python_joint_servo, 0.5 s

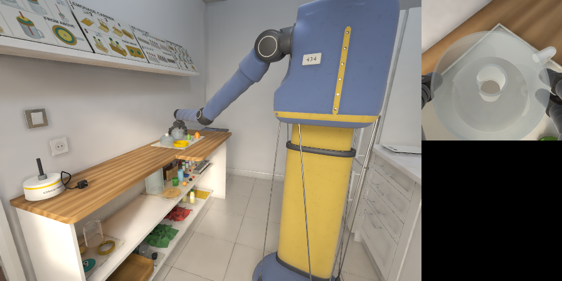R joints -8 46 126 47 30 -44 66, -356 -1246 906, -39 -52 -76, -79 62 -2, 129, tips 0 -78 177, 15 73 178, -15 74 178. Torso joints 912. Base. Camera 1051 50 1328, -81 -52 -26, -54 84 0
arm.servo_j([-0.139, 0.810, 2.206, 0.819, 0.519, -0.764, 1.158])
arm.gripper.move(0.129)
arm.move_thumb(0.000, -0.078, 0.177)
arm.move_index(0.015, 0.073, 0.178)
arm.move_middle(-0.015, 0.074, 0.178)
torso.move(0.912)
base.move(0.000, 0.000, 0.000)

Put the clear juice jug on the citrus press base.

arm.servo_j([-0.138, 0.809, 2.205, 0.824, 0.521, -0.767, 1.156])
arm.gripper.move(0.111)
arm.move_thumb(0.000, -0.060, 0.179)
arm.move_index(0.015, 0.058, 0.179)
arm.move_middle(-0.015, 0.059, 0.180)
